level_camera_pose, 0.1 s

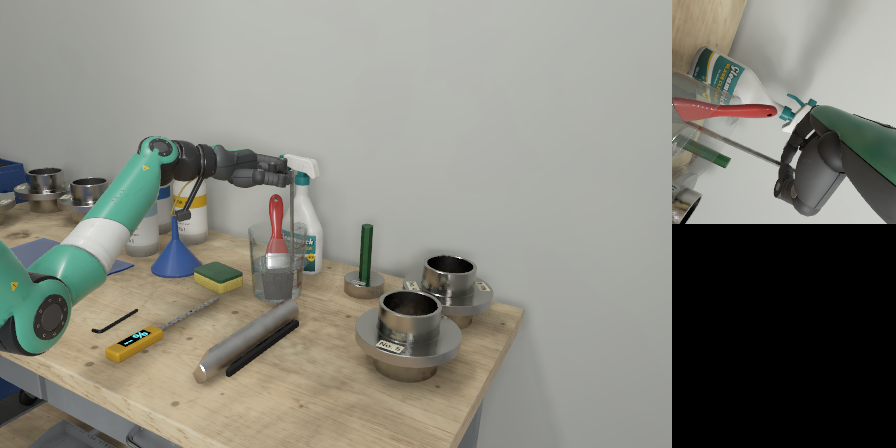R -74 261 1079, 99 11 -10, 10 -2 99, 0, tips 25 45 133, 28 66 136, 9 56 79. Camera 511, 1 31 95, 100 -4 0
R482565520599511490510498599000t500500500i500500500m500500500

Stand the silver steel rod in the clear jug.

R483569515599515492509491599000t501506498i501492495
